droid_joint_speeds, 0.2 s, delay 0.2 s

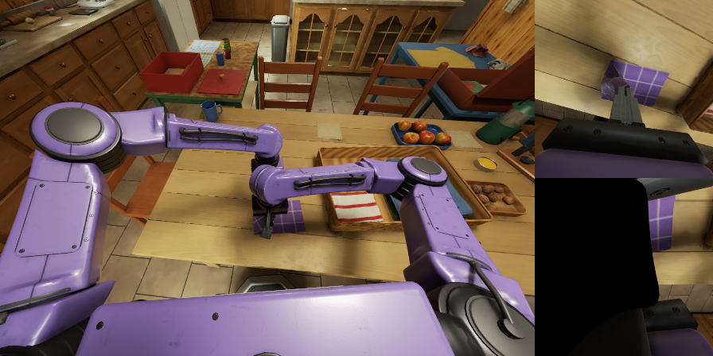R joints 77 29 92 124 -66 -114 131, 345 -25 143, 5 0 -100, 3 -100 0, 5. L joints 111 9 62 92 -42 -79 -84, 449 -25 154, -6 0 -100, 3 -100 0, 2. Torso joints 741. Base. Camera 122 -5 686, 57 -4 -82, -6 -100 0

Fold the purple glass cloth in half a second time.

[-0.10, 0.27, 0.00, 0.15, -0.16, 0.11, -0.18, 0.97, -0.09, -0.25, 0.00, -0.24, 0.03, 0.00, 0.01, 0.98, 0.000, 0.000, 0.000, 0.00]
